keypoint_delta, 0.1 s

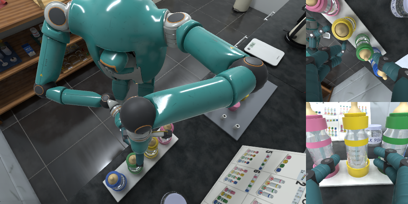R -27 656 216, 70 8 -71, -72 -1 -70, 61, tips 0 -40 146, 12 38 147, -12 38 146. L -23 520 140, -1 100 0, -1 0 -100, 56, tips 0 37 145, 12 -35 147, -12 -36 147. Base. Camera 1536, 3 86 51, 100 -3 0

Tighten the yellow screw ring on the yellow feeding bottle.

R500500500504499504497499497t500500500i500500500m500500500 L518504515534501504461499496t500500500i500500500m500500500 B500500500
